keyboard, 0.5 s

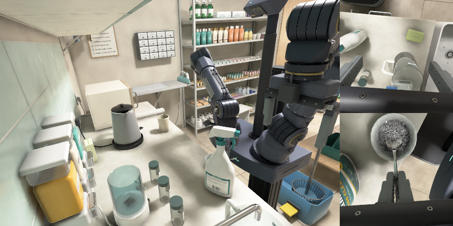R 202 480 614, 3 100 -1, 58 -1 81, 6. L 265 215 361, 0 100 0, 42 0 -91, 110. Camera 547, -3 39 92, 100 7 0

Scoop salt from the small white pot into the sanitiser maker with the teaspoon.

R> d5 f11 s4 i12 j17 x6
